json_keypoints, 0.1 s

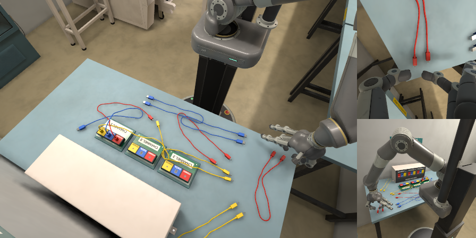R 327 456 59, -9 -3 -100, -41 -91 7, 23, tips 0 -24 158, 30 119 162, 0 22 160, -30 124 157. Base. Camera 778 136 839, -44 -20 -87, -43 90 1
{"arm": {"points": [338.2, 459.9, 178.4, 335.8, 475.3, 57.5, 318.2, 436.6, 60.4], "thumb": [0.0, -24.1, 157.5], "index": [30.3, 119.5, 161.6], "middle": [0.0, 21.8, 160.2], "ring": [-30.3, 124.3, 156.9]}, "base": [0.0, 0.0, 0.000]}

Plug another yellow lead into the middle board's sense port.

{"arm": {"points": [341.0, 456.7, 181.2, 338.7, 471.8, 60.3, 320.7, 434.1, 63.2], "thumb": [0.0, -24.1, 157.6], "index": [30.3, 122.5, 158.6], "middle": [0.0, 21.7, 160.3], "ring": [-30.3, 124.5, 156.7]}}
